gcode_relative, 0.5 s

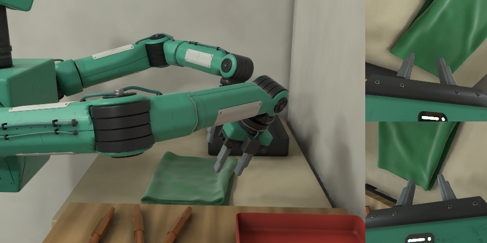R 642 -106 883, -38 18 -91, 88 37 -30, 47. L 625 90 890, -23 -12 -96, -89 -36 26, 47. Base. Camera 581 -1096 1290, -5 96 -28, 100 5 -1

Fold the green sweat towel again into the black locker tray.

T1 G91 G1 X-7.9 Y71.1 Z-15.4 A6.0 B-9.8 C38.4 S69.9
T2 G91 G1 X-95.8 Y-47.1 Z-10.8 A1.8 B-11.1 C39.4 S69.8
